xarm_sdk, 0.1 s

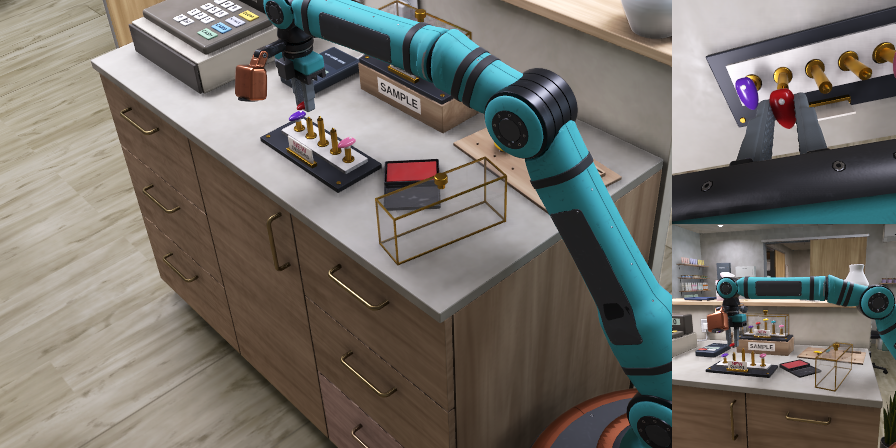R 767 514 967, 0 0 -100, -88 -47 0, 21. Base. Camera -875 661 1971, 77 -8 -63, -19 -98 -10
arm.set_servo_cartesian([767.1, 513.9, 966.7, 179.8, -0.1, -62.2])
arm.set_gripper_position(159)
base.move(0.0, 0.0, 0.0)

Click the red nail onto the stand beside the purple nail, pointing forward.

arm.set_servo_cartesian([769.0, 510.9, 941.9, 179.7, -0.1, -62.2])
arm.set_gripper_position(0)
base.move(0.0, 0.2, 0.0)
